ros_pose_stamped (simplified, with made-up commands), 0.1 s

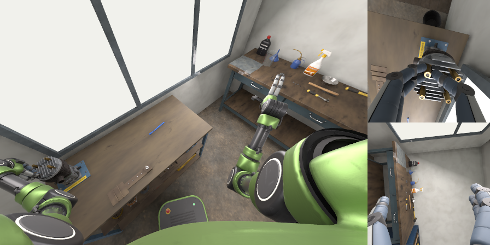R 548 -613 536, 77 -64 0, 0 0 100, 126, tips 0 -87 139, 12 86 140, -12 85 140. L 460 754 274, 0 0 -100, 80 59 0, 10, tips 0 15 145, 12 -12 147, -12 -12 147. Base. Camera 104 -14 1029, 56 -12 -82, -22 -98 0
right_pose: {position: {x: 0.5475, y: -0.6126, z: 0.5359}, orientation: {x: 0.640, y: 0.300, z: 0.299, w: 0.641}}
right_gripper: {position: 0.1261}
right_thumb: {thumb_x: 0.0000, thumb_y: -0.0869, thumb_z: 0.1389}
right_index: {index_x: 0.0115, index_y: 0.0856, index_z: 0.1396}
right_middle: {middle_x: -0.0115, middle_y: 0.0854, middle_z: 0.1399}
left_pose: {position: {x: 0.4602, y: 0.7537, z: 0.2740}, orientation: {x: -0.450, y: -0.893, z: -0.001, w: 0.001}}
left_gripper: {position: 0.0096}
left_thumb: {thumb_x: 0.0000, thumb_y: 0.0145, thumb_z: 0.1450}
left_index: {index_x: 0.0115, index_y: -0.0123, index_z: 0.1467}
left_middle: {middle_x: -0.0115, middle_y: -0.0120, middle_z: 0.1467}
base: {forward: 0.0000, left: 0.0000, turn_left: 0.000}

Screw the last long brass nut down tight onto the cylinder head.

right_pose: {position: {x: 0.5474, y: -0.6125, z: 0.5361}, orientation: {x: 0.641, y: 0.299, z: 0.299, w: 0.641}}
right_gripper: {position: 0.1256}
right_thumb: {thumb_x: 0.0000, thumb_y: -0.0868, thumb_z: 0.1390}
right_index: {index_x: 0.0115, index_y: 0.0866, index_z: 0.1388}
right_middle: {middle_x: -0.0115, middle_y: 0.0855, middle_z: 0.1393}
left_pose: {position: {x: 0.4601, y: 0.7532, z: 0.2738}, orientation: {x: -0.591, y: -0.807, z: -0.004, w: 0.002}}
left_gripper: {position: 0.0021}
left_thumb: {thumb_x: 0.0000, thumb_y: 0.0106, thumb_z: 0.1460}
left_index: {index_x: 0.0115, index_y: -0.0098, index_z: 0.1462}
left_middle: {middle_x: -0.0115, middle_y: -0.0070, middle_z: 0.1467}
base: {forward: 0.0001, left: 0.0000, turn_left: 0.000}
